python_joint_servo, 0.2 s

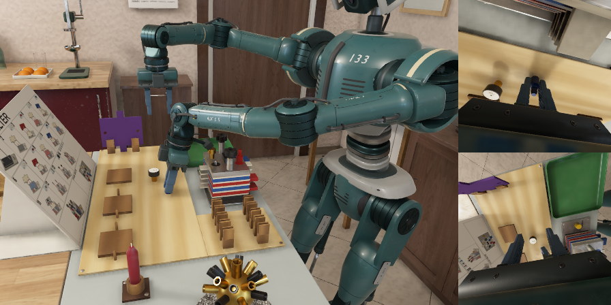R joints 104 50 -99 85 99 -93 -44, 518 -298 182, 0 0 -100, -98 20 0, 46. L joints 79 -13 -93 48 71 -73 -127, 549 -124 20, 24 -5 -97, 19 98 0, 17. Torso joints 464. Base. Camera 785 733 522, -40 -82 -41, -90 43 2
right.servo_j([1.815, 0.866, -1.724, 1.477, 1.727, -1.618, -0.768])
right.gripper.move(0.046)
left.servo_j([1.378, -0.229, -1.628, 0.838, 1.238, -1.277, -2.210])
left.gripper.move(0.017)
torso.move(0.464)
base.move(0.000, 0.000, 0.000)

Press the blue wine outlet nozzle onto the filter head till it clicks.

right.servo_j([1.816, 0.866, -1.724, 1.478, 1.727, -1.618, -0.767])
left.servo_j([1.392, -0.224, -1.618, 0.853, 1.243, -1.294, -2.206])
left.gripper.move(0.000)
